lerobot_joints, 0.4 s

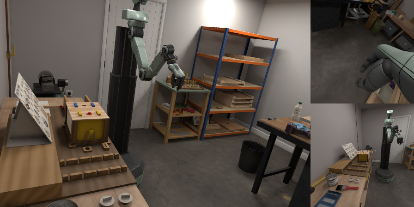R joints -6 37 101 13 -111 -7, 676 128 348, -17 4 -98, 91 39 -14, 10, tips 19 36 148, 21 77 150, 8 53 89, -13 48 80. Torso joints 826. Base. Camera 1991 -692 679, -85 44 -29, 41 90 15
{"j1.pos": -5.8, "j2.pos": 37.3, "j3.pos": 101.1, "j4.pos": 13.5, "j5.pos": -111.2, "j6.pos": -6.9, "grip.pos": 8, "thumb_x.pos": 19.2, "thumb_y.pos": 36.0, "thumb_z.pos": 148.4, "index_x.pos": 20.6, "index_y.pos": 76.8, "index_z.pos": 150.0, "middle_x.pos": 8.4, "middle_y.pos": 52.8, "middle_z.pos": 89.4, "ring_x.pos": -13.3, "ring_y.pos": 48.0, "ring_z.pos": 79.5, "t1.pos": 826.1, "forward.pos": 0.0, "left.pos": 0.0, "turn_left.pos": 0.0}

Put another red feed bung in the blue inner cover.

{"j1.pos": -5.7, "j2.pos": 37.2, "j3.pos": 101.2, "j4.pos": 13.6, "j5.pos": -111.2, "j6.pos": -7.0, "grip.pos": 9, "thumb_x.pos": 19.4, "thumb_y.pos": 36.4, "thumb_z.pos": 148.4, "index_x.pos": 20.3, "index_y.pos": 77.0, "index_z.pos": 150.0, "middle_x.pos": 8.3, "middle_y.pos": 52.8, "middle_z.pos": 89.4, "ring_x.pos": -13.3, "ring_y.pos": 48.0, "ring_z.pos": 79.6, "t1.pos": 826.1, "forward.pos": -0.1, "left.pos": 0.0, "turn_left.pos": -8.5}
